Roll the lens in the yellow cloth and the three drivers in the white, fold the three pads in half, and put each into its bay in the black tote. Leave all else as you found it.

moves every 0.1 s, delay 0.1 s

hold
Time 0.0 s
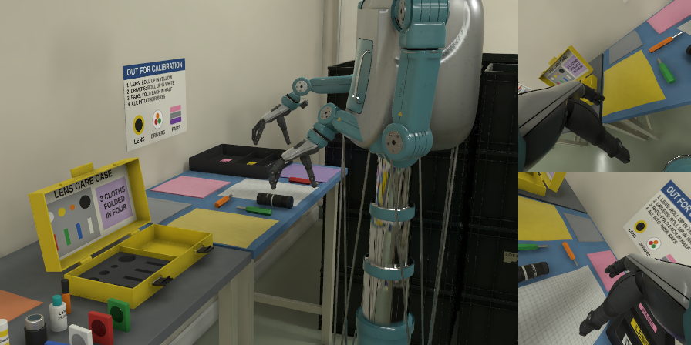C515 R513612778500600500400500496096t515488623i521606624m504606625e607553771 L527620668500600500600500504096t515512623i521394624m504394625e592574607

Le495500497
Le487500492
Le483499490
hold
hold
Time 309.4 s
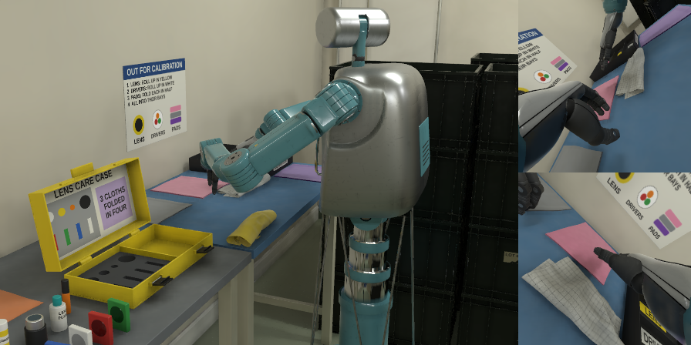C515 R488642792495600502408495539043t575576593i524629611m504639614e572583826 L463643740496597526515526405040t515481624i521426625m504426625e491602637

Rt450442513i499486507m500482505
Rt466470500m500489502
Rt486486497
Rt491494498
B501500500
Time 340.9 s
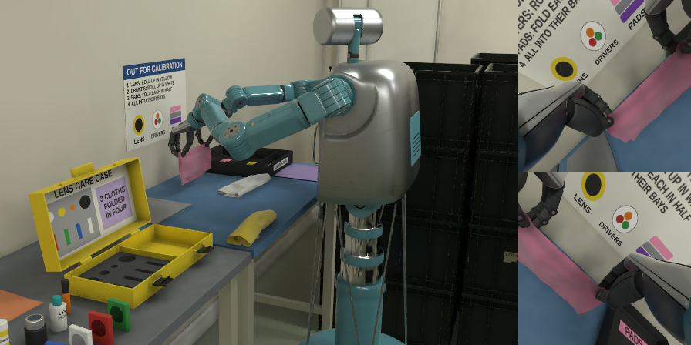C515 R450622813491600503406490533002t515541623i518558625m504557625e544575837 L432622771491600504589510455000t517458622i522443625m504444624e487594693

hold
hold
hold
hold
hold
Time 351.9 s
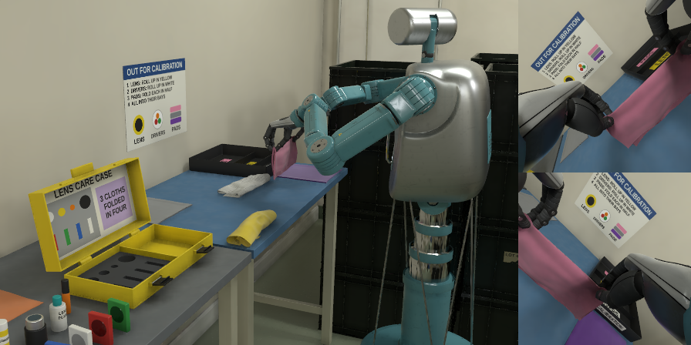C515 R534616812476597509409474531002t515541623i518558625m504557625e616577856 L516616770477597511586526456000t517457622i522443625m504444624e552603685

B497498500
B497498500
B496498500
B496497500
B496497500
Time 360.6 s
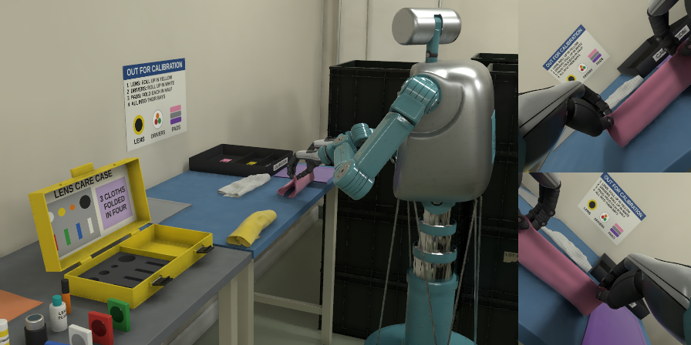C515 R553642807458589515416455529001t515542622i517558625m504557625e655627829 L535642766460589521580545460000t517457622i522443625m504444624e571618673

R512511496502500504500 L511511495501500503500
R512511496501500503500 L511511496502500503500
R511511495501500503500 L511511495502500503500
R510510495501500503500 L510510495501500503500
R510509496501500503500 L510509496501500503500
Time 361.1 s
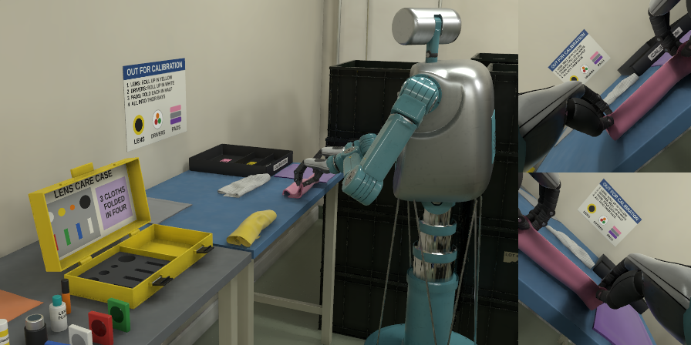C515 R559648805452586517419449528001t515542622i517558625m504557625e664629827 L541648763455586523577551461000t517457622i522443625m504444624e577621669

R510509497501500504500 L510509496502500503500
R510508496501500504500 L510508496502500503500e506502494
R510507496501500503500 L510507495501500503500
R510507496501500503500e510500498 L510507496501500503500i498518493
R510507496501500503500e510500498 L510507496502500503500
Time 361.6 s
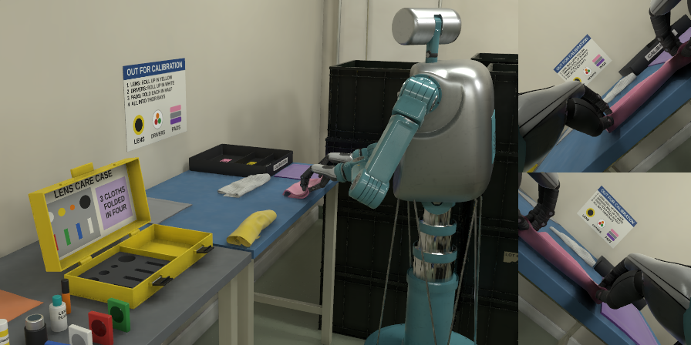C515 R564652803447583518422444527001t515542622i517559625m504557625e672629825 L546652761450583525574556462000t517457622i522443625m504444624e581623666

R509507496501500503500e510500497 L509506496502500503500
R508506496501500503500 L508506496501500503500t502479490i499518492m500508496
R507505497501500503500 L507505497501500502500
R506504498501500502500 L506504498501500502500
R504503499 L504503498t502478490
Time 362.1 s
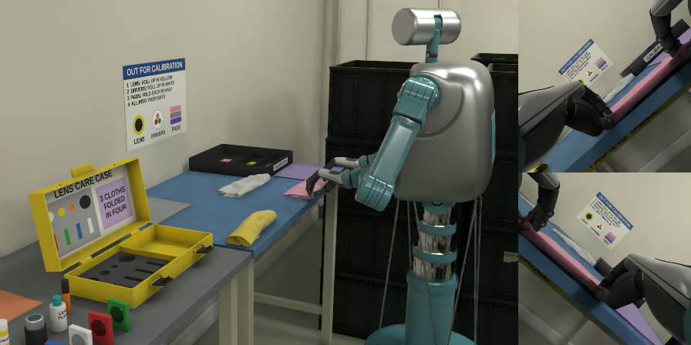C515 R568655801442579520425439526001t515542622i517559625m504557625e677629823 L550655759446579528571561464000t516457622i521443625m504444624e585624664

R502501499 L502501499
hold
L500500500
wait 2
Rt503516494i502484494m500493497 Lt501485494i499514495m501506498
R501500500t501502499i503494498m500499499 L501500500t500498499i499505498m501500499
Rt500492502i503502500m500503500 Lt499509502i500497500m501495501
R501501500t500490502i502503500m500504500 L501501499t499511502i500496500m500495500
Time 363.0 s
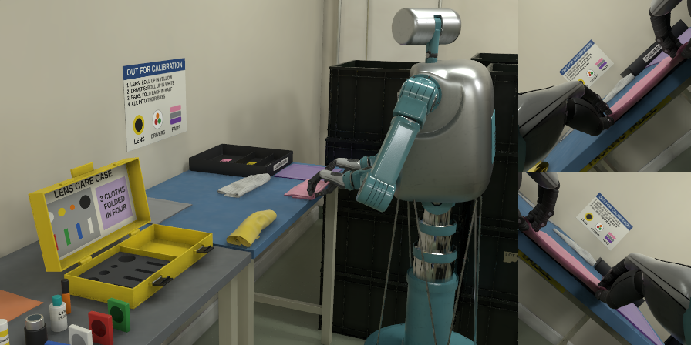C515 R569655800442579520425439526003t515541623i520559625m504558626e678629823 L551655759445579528570561464001t516458623i521442626m504443625e586624664

Rt500491502i501503500 Lt499511502i500496500m500495501
Rt500495501 Lt499506501m500498500
Rt500499500 Lt500501500
Rt500499500i500502500m500502500 Lt500501500i500498500m500498500
Rt500497500i500504500m500504500 Lt500503500i500496500m500497500
Lt500503500i500497500m500497500
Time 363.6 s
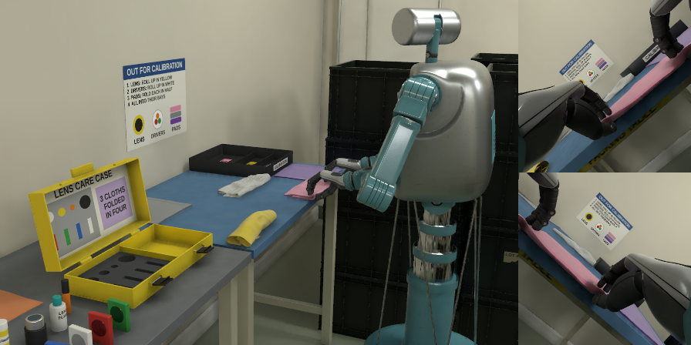C515 R569656800442579520425439526017t515531625i521562625m504563626e678629823 L552656759445579528570561464017t515469624i521437625m504437625e587624664

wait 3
Rt500498500i500501500m500501500 Lt500502500i500498500m500498500
Rt500496500i500503500m500503500 Lt500504500i500496500m500496500
Ri500503500
Lt500502500m500498500
hold
hold
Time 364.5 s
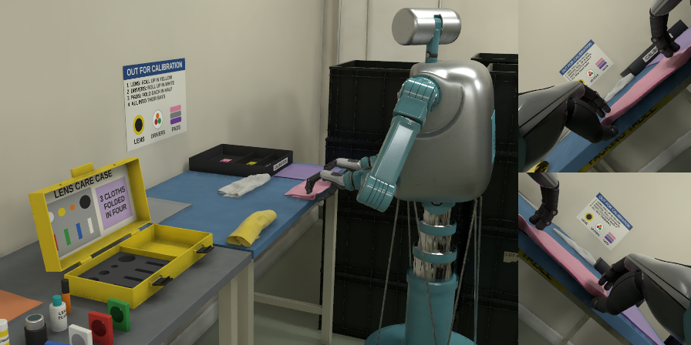C515 R569656800442579520425439526029t515525625i521569625m504569626e678629823 L552656759445579528570561464029t515475624i521431625m504431625e587624664

Rt500499500i500502500m500502500 L500500501t500502500i500498500m500498500
R499500500t500497500i500504500m500504500 L499500501t500504500i500497500m500497500
R498500501t500499500i500501500m500501500 L498500501t500502500i500498500m500498500
R497500501t500494500i500505500m500505500 L497500501t500505500i500495500m500495500
R498500501t500498500i500501500m500501500 Lt500502500i500498500m500498500
R498500501t500493500i500507500m500507500 L498500501t500506500i500494500m500494500
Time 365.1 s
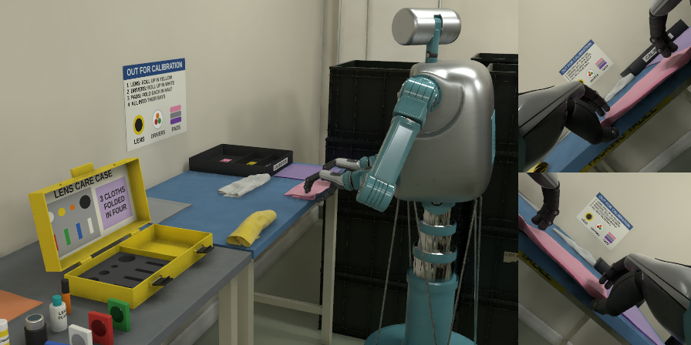C515 R568656801442579520425439526037t515521625i521573625m504573626e678629823 L551656759445579528570561464037t515479624i521427625m504427625e586624664

R497500502t500499500i500501500m500501500 L497500501t500502500i500499500m500498500
R496501502t500494500i500506500m500506500 L496501501t500507500i500494500m500494500
R496501502t501499500i500501500m500501500 L496501501t501502500i500499500m500499500
R497501502t501493500i500506500m500506500 L496501500t501507500i500493500m500494500
R497501503t500499500i500501500m500501500 L496501500t500502500i500498500m500499500
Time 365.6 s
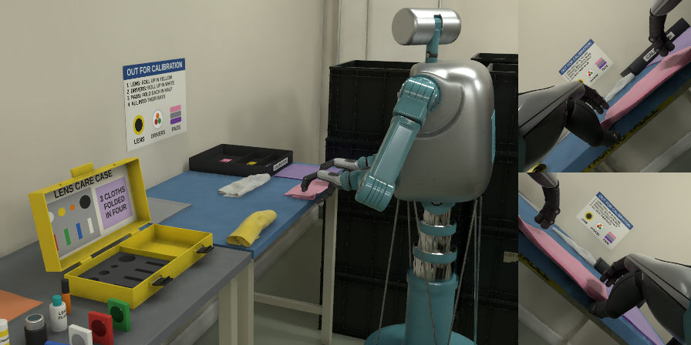C515 R567656802442579520425439526047t515516625i521578625m504578626e677629823 L549656760445579528570561464048t515485624i521422625m504421625e586624664

R498501502t500494500i500506500m500506500 L497501500t500505500i500495500m500495500
R498501501 L498501501i500497500
Lt500503500
hold
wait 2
L499502500
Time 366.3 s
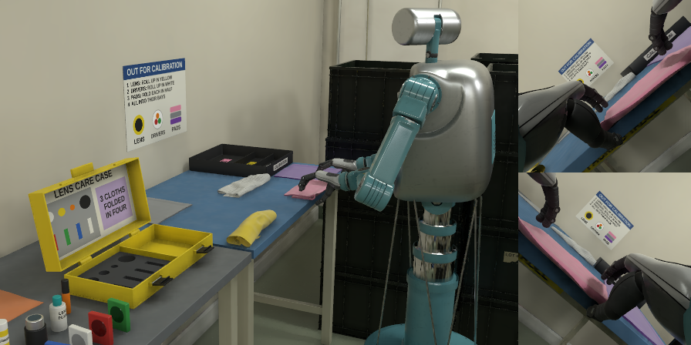C515 R566656802442579520425439526060t515510625i521584625m504584626e676629823 L548656760445579528570561464059t515490624i521416626m504416625e585624665

L498504500
L498505501
L499506501
L499506501
L499505500
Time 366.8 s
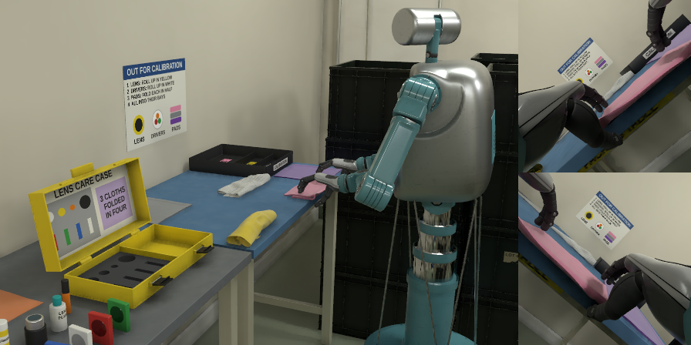C515 R566656802442579520425439526060t515510625i521584625m504584626e676629823 L547659760445579528570561464059t515490624i521416626m504416625e585624665

L500504500
L500503500
L501503500
hold
L502501499
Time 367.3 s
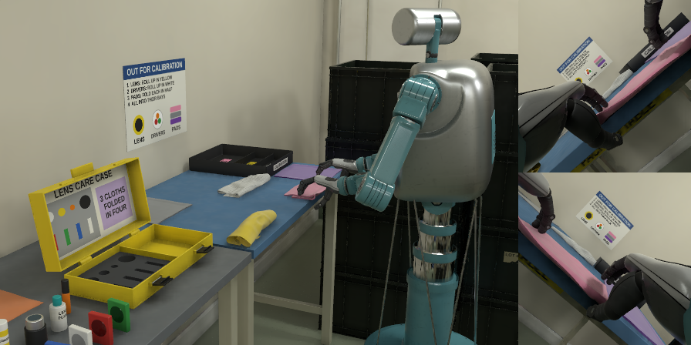C515 R566656802442579520425439526060t515510625i521584625m504584626e676629823 L547661760445579528570561464060t515490624i521416626m504416625e586625666

L502501499
L503500498
L504500498e499499499
L505500498e499499499
L505500498
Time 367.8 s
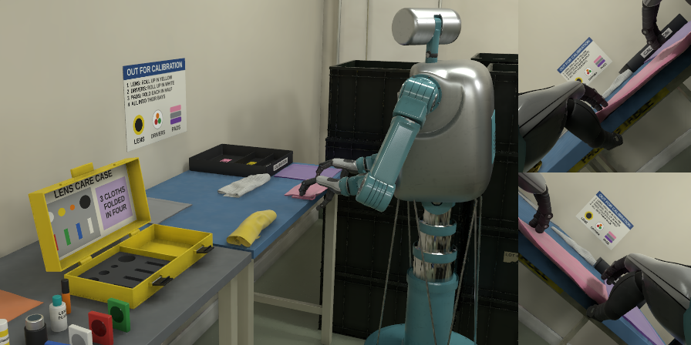C515 R566656802442579520425439526060t515510625i521584625m504584626e676629823 L549661760445579528570561464060t515490624i521416626m504415626e586625665

L506500497
L506500497
L506500498
L505500498
L504500498m500500499
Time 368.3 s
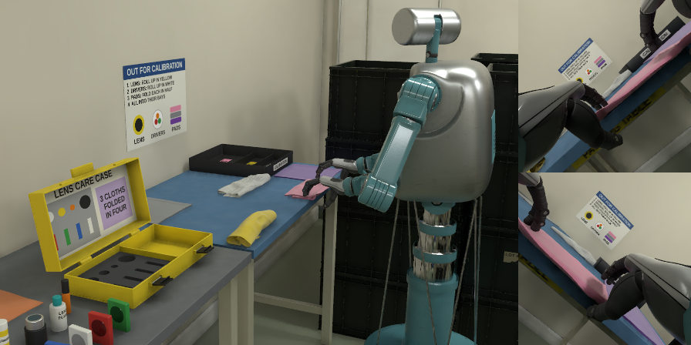C515 R566656802442579520425439526060t515510625i521584625m504584626e676629823 L552661758445579528570561464060t515490624i521416626m504415626e587625664

L503501499
L502501499
L501500500m500500501
hold
hold
L499498501m500501500
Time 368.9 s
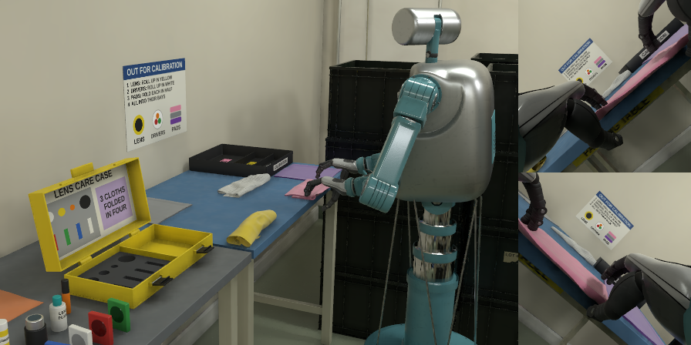C515 R566656802442579520425439526060t515510625i521584625m504584626e676629823 L553661758445579528570561464060t515491624i521415626m504415625e588625663

L498496502
L497496502
L496497503
L493498504
L490499505
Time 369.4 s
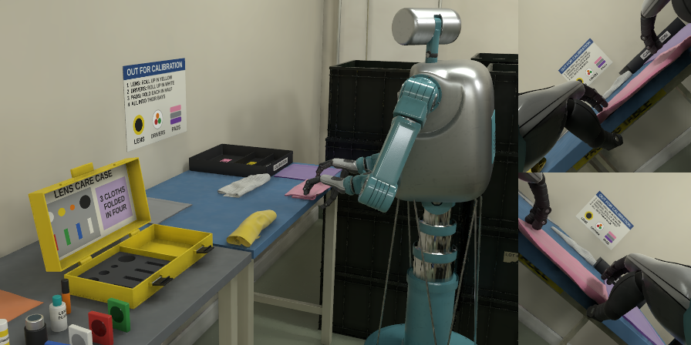C515 R566656802442579520425439526060t515510625i521584625m504584626e676629823 L552659759445579528570561464060t515491624i521416626m504416626e587625664

L489500505
L490501504
L493502502
L497503501
L500503500
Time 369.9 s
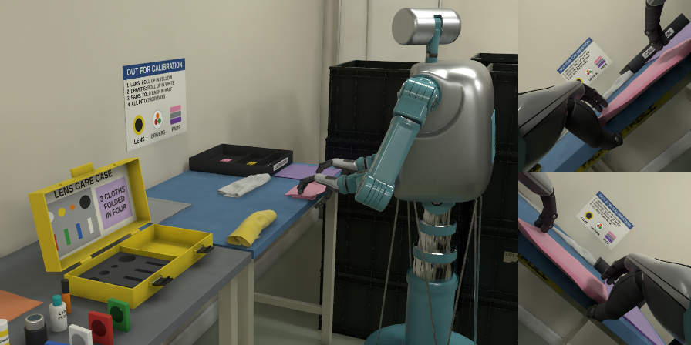C515 R566656802442579520425439526060t515510625i521584625m504584626e676629823 L547659761445579528570561464060t515491624i521416626m504416626e586625666

L500504500
L500504500
L500503500
L501502500
L502501499
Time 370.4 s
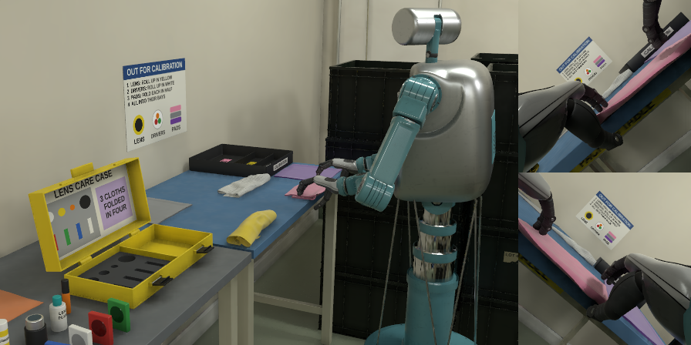C515 R566656802442579520425439526060t515510625i521584625m504584626e676629823 L546661761445579528570562464060t515491624i521416626m504416625e586625666

L503501499
L504501498e498499499
L505500498
L505500497
L506501497i500502500
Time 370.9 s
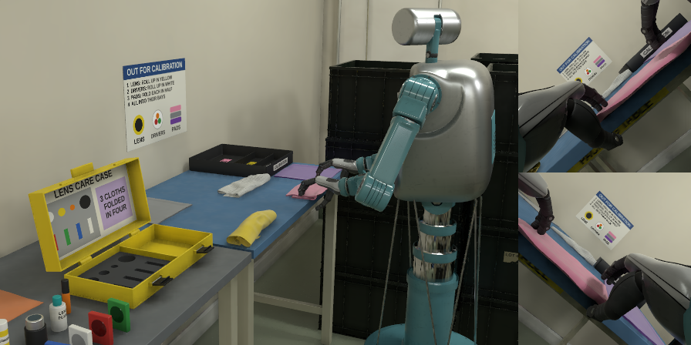C515 R566656802442579520425439526060t515510625i521584625m504584626e676630823 L548661760445579528570562464061t515491624i521415626m504415626e586625666

L506501497m500502499
L506500498
L506500498
L505500499
L503501499i500502500
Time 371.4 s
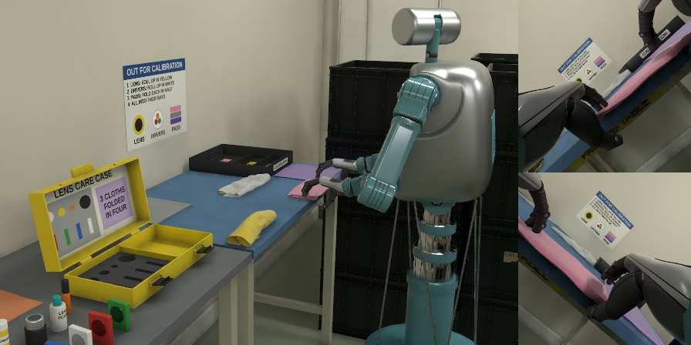C515 R566656802442579520425439526060t515510625i521584625m504584626e676629823 L551661759445579528570561464061t515491624i521415625m504415625e587625664

Lm500502500
Li500503499
L501500500
hold
Li500502500
L501501499
L502501499i500501501
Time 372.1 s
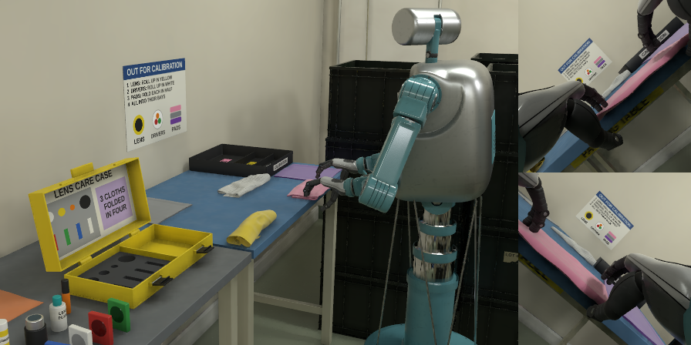C515 R566656802442579520425439526060t515510625i521584625m504584626e676629823 L552661759445579528570562464060t515491624i521416625m504415625e588625664

L504500498
L505500498
L504501498m501502500
L504501498
L504500498m501503501
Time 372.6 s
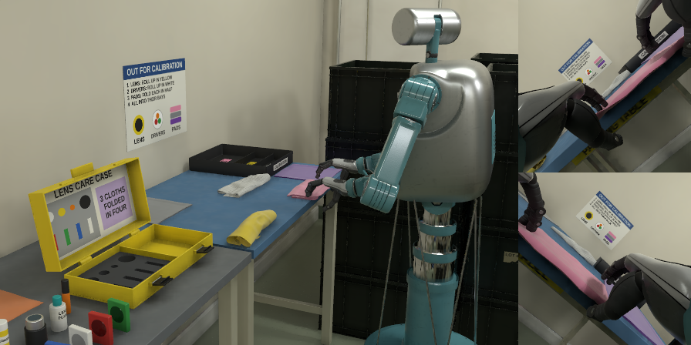C515 R566656802442579520425439526060t515510625i521584625m504584626e676629823 L554661758445579528570562464061t515491624i521415626m504415625e589625663

L503500499
Li499503500m500503500
hold
hold
R504499498 L500497500m499503499
R508499496 L500492500t500499500i500501500m499502499
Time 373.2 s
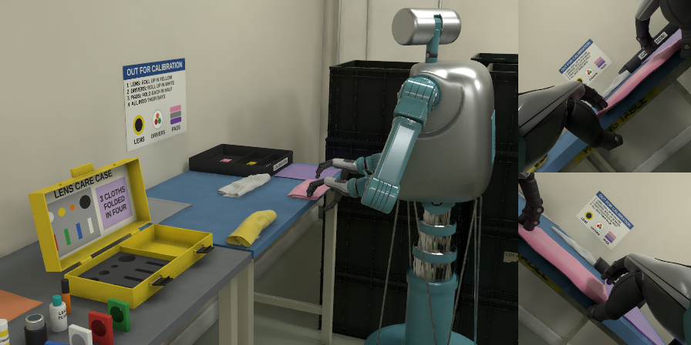C515 R566656802442579520425439526060t515510625i521584625m504584626e676629823 L555661758445579528570562464060t515491624i520416626m505416626e589625663

R511497495 L500488500i501501500
R511494495i500499500m500499500 L500485500m500501500
R510491495 L499483500m500499500
R508489496t500501500i500498500m500498500 L499482500m500500501e493496499
R503486497t500505499i500498500m500499499 L498481501500500499500t500499500
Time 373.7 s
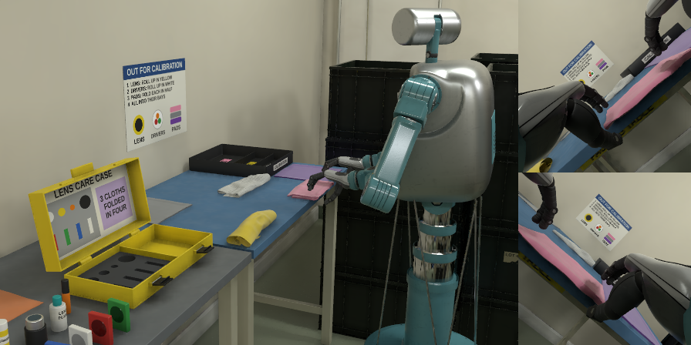C515 R571653800442579520425439526059t515510625i521584625m504584626e680629823 L555654757445579528570561464058t515490624i521417626m504418625e589625662

R498484499499500498500t500501500m500498500e493500504 L496481501499500498500t500498500i500502500m500501500
R493481502498501495500t500501500i500498500m500498500e485501505 L492479502498500496500t500496500
R490478503498501494500t500505500i500495500m500496500 L489477503497500495500t500498500m500502500
R487476503498500493500t500501500i500499500m500499500 L487477503496500493500t500497500i500502500m500502500
R486476503497500492500t500506500i500497500m500498500 L486478503496500492500t500494500i500504500m500503500
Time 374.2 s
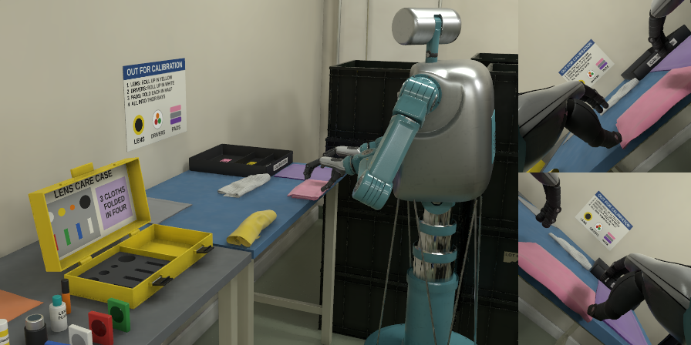C515 R569643800448583518421445528051t515514625i521579625m504580625e676629824 L551643758451583525574555462053t515487624i521419626m504419625e584623663

R485478503497500491500t500499500i500501500 L484479504496500492500t500499500i500501500m500501500
R484481503497500491500t500500499i500499500m500499500 L483481504496500492500t500495500i500504500m500503500
R481483504497500491500t500499500 L480483505496500492500t500502500i500499500m500501500
R476484505497500491500 L476485505495500492500t500501500i500499500e477488514
R471485505497500490500 L471486506495500491500i500499500m500499500e475485515
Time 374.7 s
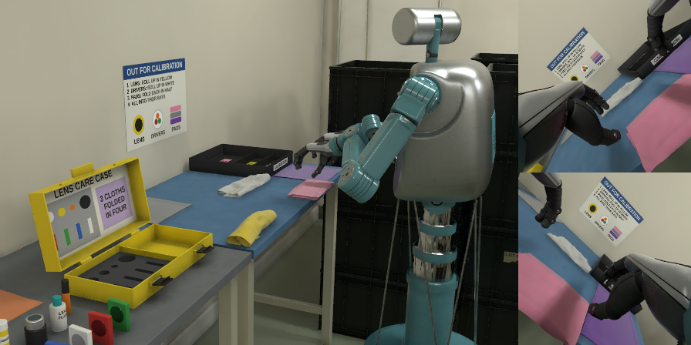C515 R560633802462592513413460530049t515515624i521579625m504579626e658630824 L543633760464592518581540458047t515484625i521422626m504422625e574619670

R466486506496500489500e449488499 L467486506495500490500e476483516
R463486506496500489500e448481502 L464486506495500489500e477482517
R463487506496499489500e449474508 L463487507495500489500e478481518
R465488505496500490500e454469514 L465489507495500490500
R468490505496500491500e461468514 L469490506496500491500
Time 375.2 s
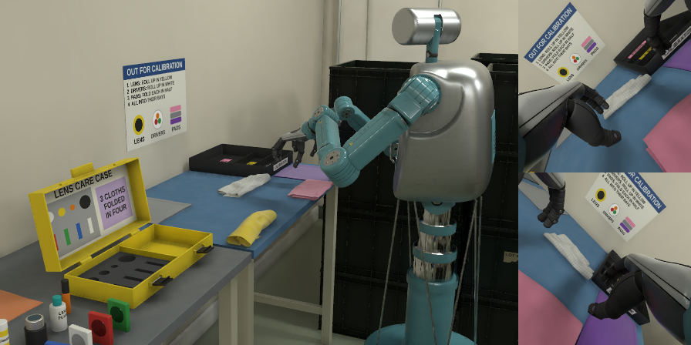C515 R542626804482598507407481532049t515515625i521578625m504579626e631622825 L525626763483598508587519455049t515485625i521421626m504421625e562610678

R474492504497500493500e471472512 L475492504497500493500
R481495503498500495500e480478509 L481495503498500495500
R490498502e490488505 L489497502
R497499501
hold
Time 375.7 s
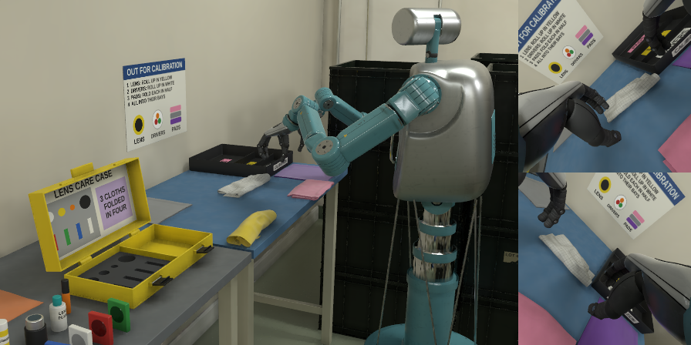C515 R532623806492600503406492533049t515515625i521578625m504579626e617608830 L515623765493600504589508454049t515485625i521421626m504421625e556603685

hold
hold
B503504501
B508511502
B514519503
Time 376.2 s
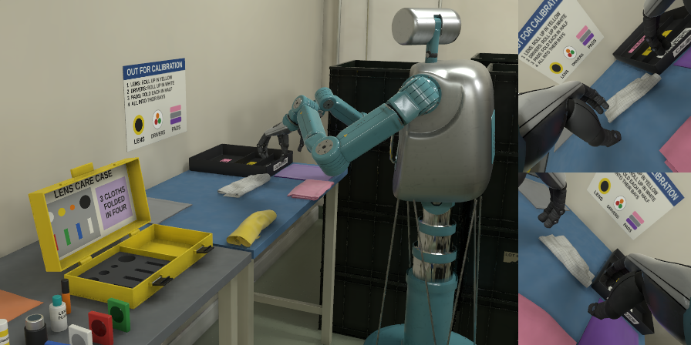C515 R531623805491600503406491532049t515515625i521578625m504579626e616609830 L514623764492600504589509455049t515485625i521421626m504421625e555603685

B520526504
B526533506
R499500500 B530538507
B533543507
B536547508
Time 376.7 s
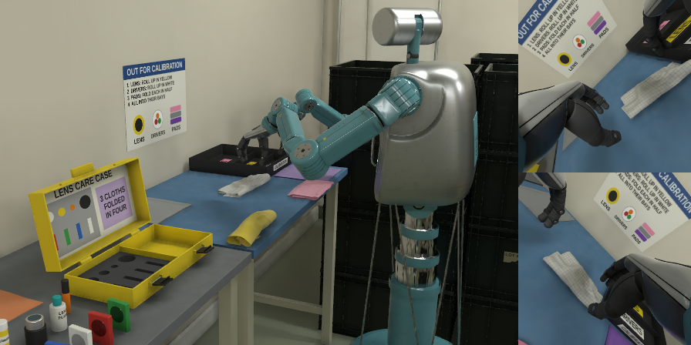C515 R510623792491600503405491530049t515515625i521578625m504579626e597609819 L494623750492600504590509456049t515485625i521421626m504421625e539603673

B538550509
B540552509
B540553509
B539552509
B538550508
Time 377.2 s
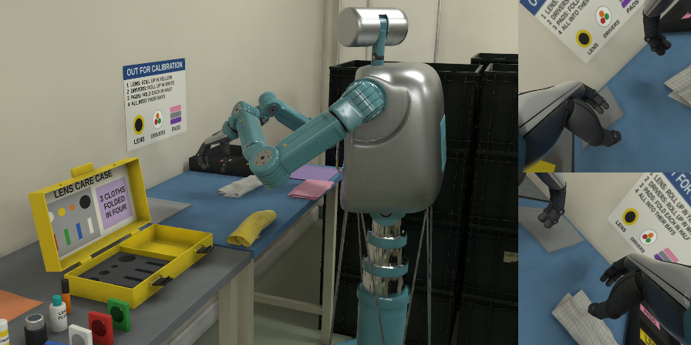C515 R477623768491600502404491527049t515515625i521578625m504579626e564608799 L462623727492600504591509460049t515485625i521421626m504421625e510603651

B537547508
B534544508
B530539507
B525533506
B521527505
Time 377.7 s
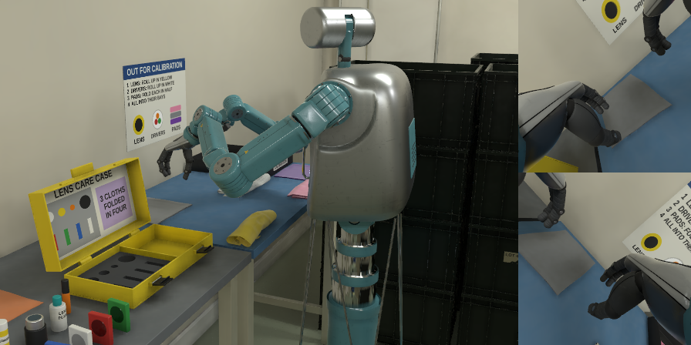C515 R449623747492600502403491524049t515515625i521578625m504579626e533608780 L435623705492600504592509462049t515485625i521421626m504421625e485603631

B516520503
B510513502
hold
hold
hold
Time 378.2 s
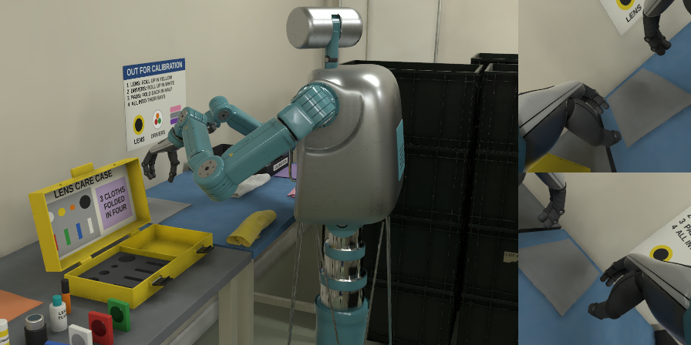C515 R440623741491600502403491523049t515515625i521578625m504579626e522608773 L427623698492600504593509463049t515485625i521421626m504421625e475603623

hold
hold
hold
hold
R495506501 L494506501
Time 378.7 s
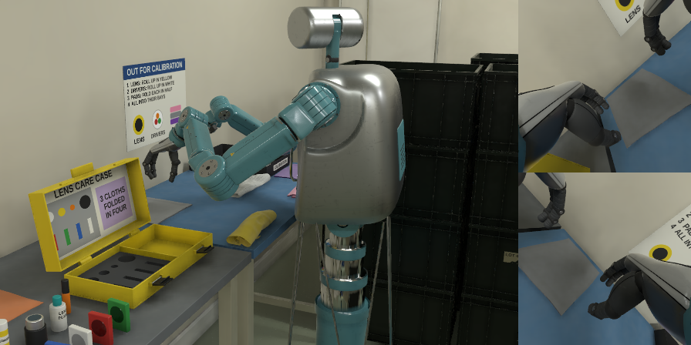C515 R441623741491600502403491523049t515515625i521578625m504579626e523608773 L427623699492600504593509463049t515485625i521421626m504421625e476603623

R490511501500501499500 L488512502500501499500
R487515502500502498500 L485516503499502498500
R485517503500502499500 L483516503499502499500
R484519503499502499500 L481518504500502499500
R483520502499502499500 L480520504500502499500
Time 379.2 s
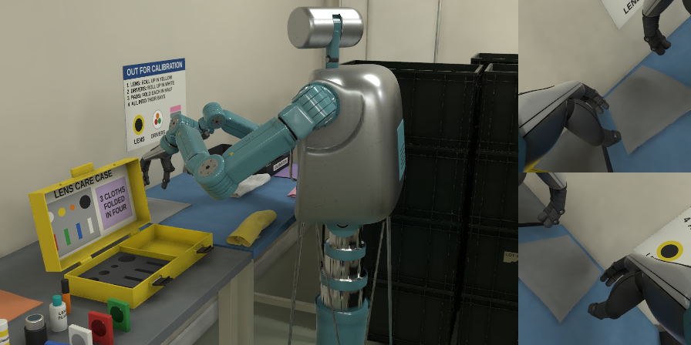C515 R435630742494600502404493526049t515515625i521578625m504579626e521608771 L420630700494600503592507461049t515485625i521421626m504421625e475603625

R482520503500502499500 L479521504499502499500
R482521503500502498500 L479521504499502499500
R483521503499502498500 L480521504499502499500
R483521502499502499500 L481521504500502499500
R484520502500502500500 L482520503500502499500
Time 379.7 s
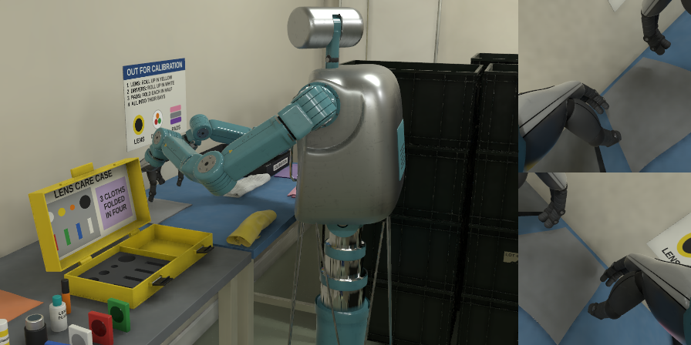C515 R425641743497600501404497529049t515515625i521578625m504579626e517606765 L409642702497600501590503457049t515485625i521421626m504421625e474602631

R486519502500502499500 L483518503
R488517502 L485516503500501499500
R490515502500501500500 L488515502499501499500
R493512502500501500500 L491512502
R495509500 L495510501
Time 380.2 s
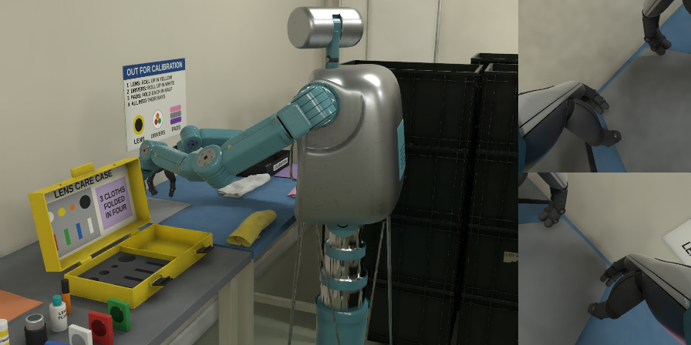C515 R419651745499600501405499532049t515515625i521578625m504579626e513603759 L401651704499600500589500455049t515485625i521421626m504421625e473600639

R498508500 L498508500
R499507500 L499507500
R500506500 L500506501
R500505500 L500505500500501500500
R500505500 L500505500
